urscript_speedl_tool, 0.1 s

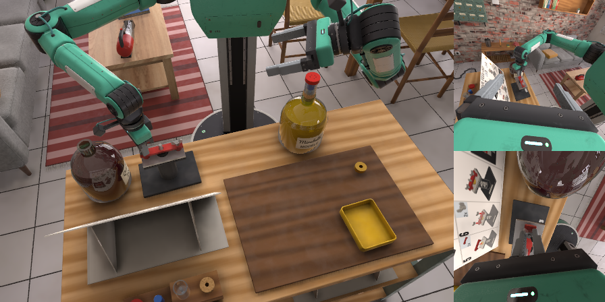R -287 803 602, -1 100 -1, -61 0 79, 14. L 89 458 600, -92 36 16, 18 3 98, 110. Base. Camera 975, -3 81 59, 100 4 0

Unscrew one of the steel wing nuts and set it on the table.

speedl(in_tool([-0.004, 0.007, -0.001, 0.01, 0.00, -2.18]), a=5) # right
rq_move(255) # right
speedl(in_tool([0.000, 0.000, 0.000, 0.00, 0.00, 0.00]), a=5) # left
rq_move(0) # left
set_base([0.000, 0.000, 0.00])
